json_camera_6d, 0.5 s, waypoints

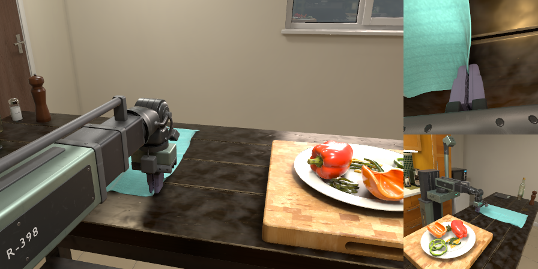R -111 123 850, 1 92 38, 98 7 -20, 2. Base. Camera 453, -1 -93 -38
{"arm": {"position": [-0.111, 0.123, 0.850], "rotation": [0.208, -0.373, 0.904, 0.978, 0.073, -0.195], "gripper": 0.002}, "base": [0.000, 0.000, 0.000]}

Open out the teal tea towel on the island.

{"arm": {"position": [-0.111, 0.119, 0.849], "rotation": [0.208, -0.373, 0.904, 0.978, 0.073, -0.195], "gripper": 0.003}, "base": [0.000, 0.000, 0.000]}
